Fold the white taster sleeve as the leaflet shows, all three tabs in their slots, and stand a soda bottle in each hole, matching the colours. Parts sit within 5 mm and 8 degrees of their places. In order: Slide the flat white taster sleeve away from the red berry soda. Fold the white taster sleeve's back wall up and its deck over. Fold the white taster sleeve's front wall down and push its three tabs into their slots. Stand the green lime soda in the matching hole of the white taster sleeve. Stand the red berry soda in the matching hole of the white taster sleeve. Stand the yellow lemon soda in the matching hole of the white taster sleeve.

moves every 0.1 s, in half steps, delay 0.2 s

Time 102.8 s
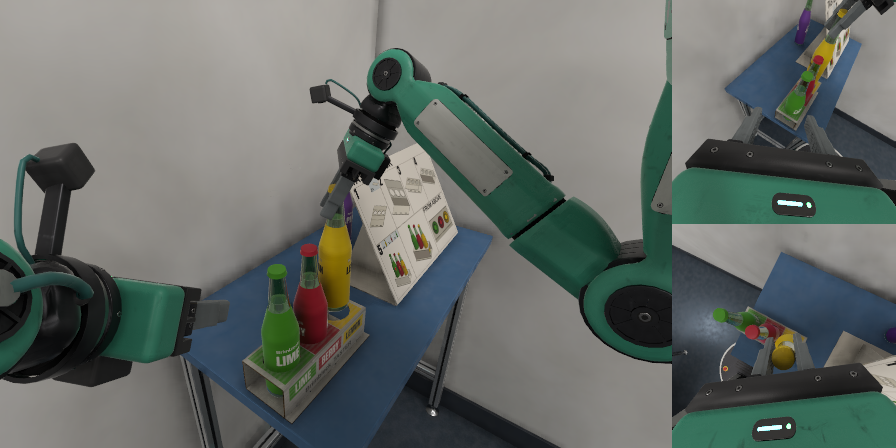C527 R496561376455589499497500600027e578554317 L462559318514561578599500483064e472535184

hold
hold
hold
R506496499
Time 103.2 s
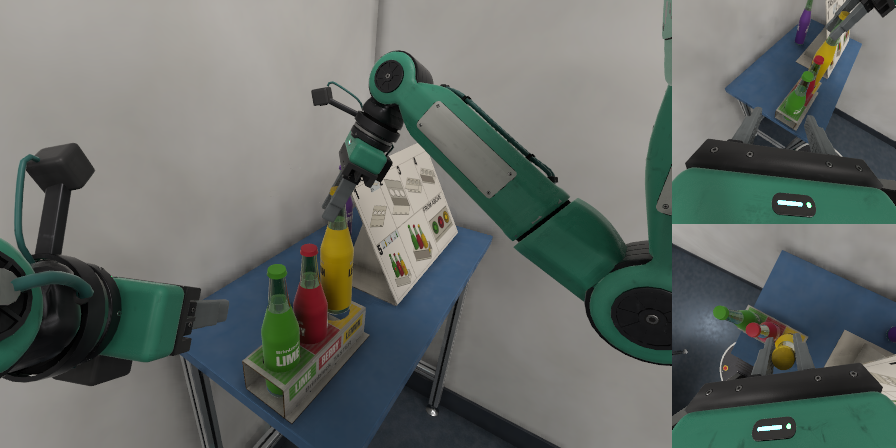C527 R496561376455589498496500600027e578554317 L462559318514561578599500483064e472535184

R506498502
hold
hold
hold
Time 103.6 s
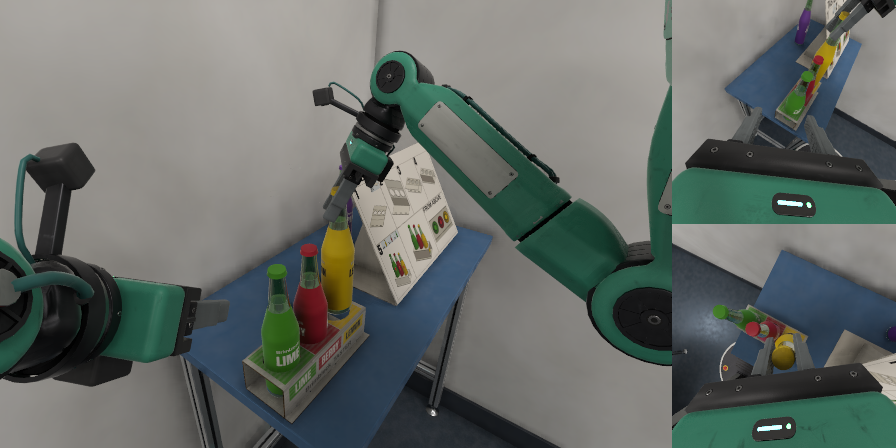C527 R497561376455589498496500600027e579554317 L462559318514561578599500483064e472535184

R501502498
R498510499
R498520499
R501528498
R503540500
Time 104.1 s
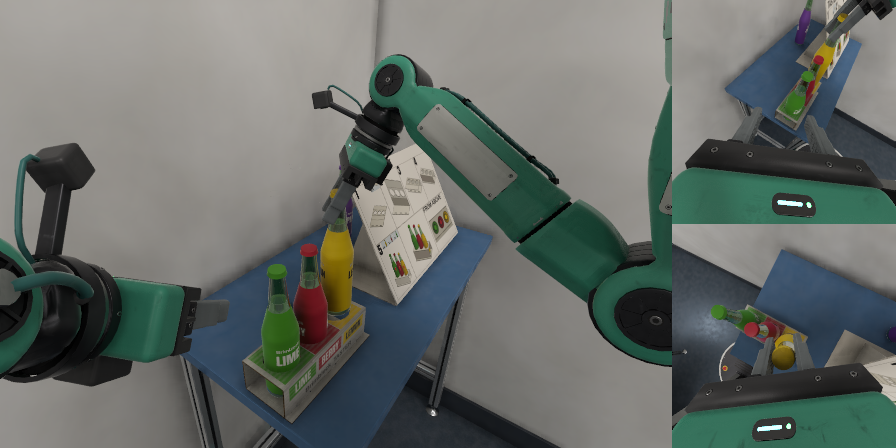C527 R496563376455589499496500600027e579554316 L462559318514561578599500483064e472535184

R504550501
R504550501
R506542499
R504528498e512500501
